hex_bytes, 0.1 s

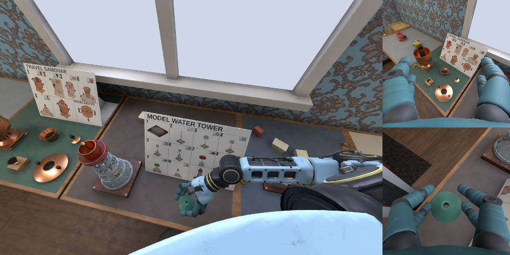R -24 598 99, -65 70 -31, -44 0 90, 37, tips 19 -27 131, 19 26 131, -19 34 132, -19 -34 132. L -605 214 170, -44 38 82, 88 0 47, 112, tips 19 66 131, 19 -66 131, -19 -66 131, -19 66 131. Base. Head -18 54. Camera 723, 0 81 59, 100 0 0

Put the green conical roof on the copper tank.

8F98BD7F77B480284CAA98008008008008008008007F37F380080E7F3800800800800800800000800800800800800800800800800800800800800800800800800
